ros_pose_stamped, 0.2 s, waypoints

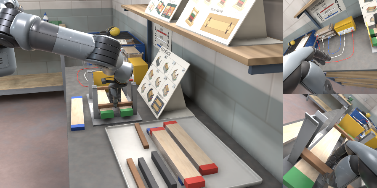R 556 -154 74, 0 3 -100, 47 88 2, 13, tips 17 31 123, 25 61 125, 6 60 124, -14 59 121. L 481 397 337, 0 0 -100, -100 0 0, 96, tips 17 13 122, 29 -106 123, 6 -107 125, -18 -107 121. Camera -332 -1139 625, 69 63 -36, 67 -74 0
right_pose: {position: {x: 0.5565, y: -0.1535, z: 0.0740}, orientation: {x: -0.245, y: -0.969, z: -0.014, w: 0.006}}
right_gripper: {position: 0.0135}
right_thumb: {thumb_x: 0.0174, thumb_y: 0.0310, thumb_z: 0.1232}
right_index: {index_x: 0.0248, index_y: 0.0614, index_z: 0.1250}
right_middle: {middle_x: 0.0056, middle_y: 0.0604, middle_z: 0.1244}
right_ring: {ring_x: -0.0136, ring_y: 0.0586, ring_z: 0.1210}
left_pose: {position: {x: 0.4809, y: 0.3973, z: 0.3367}, orientation: {x: 0.707, y: -0.707, z: 0.000, w: 0.000}}
left_gripper: {position: 0.0960}
left_thumb: {thumb_x: 0.0169, thumb_y: 0.0127, thumb_z: 0.1219}
left_index: {index_x: 0.0291, index_y: -0.1060, index_z: 0.1235}
left_middle: {middle_x: 0.0056, middle_y: -0.1069, middle_z: 0.1246}
left_ring: {ring_x: -0.0180, ring_y: -0.1070, ring_z: 0.1210}

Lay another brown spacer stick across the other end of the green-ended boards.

right_pose: {position: {x: 0.5563, y: -0.1546, z: 0.0722}, orientation: {x: -0.246, y: -0.969, z: -0.014, w: 0.005}}
right_gripper: {position: 0.0000}
right_thumb: {thumb_x: 0.0174, thumb_y: 0.0420, thumb_z: 0.1202}
right_index: {index_x: 0.0248, index_y: 0.0554, index_z: 0.1230}
right_middle: {middle_x: 0.0056, middle_y: 0.0584, middle_z: 0.1234}
right_ring: {ring_x: -0.0136, ring_y: 0.0566, ring_z: 0.1199}
left_pose: {position: {x: 0.4806, y: 0.3976, z: 0.3370}, orientation: {x: 0.710, y: -0.704, z: 0.000, w: 0.000}}
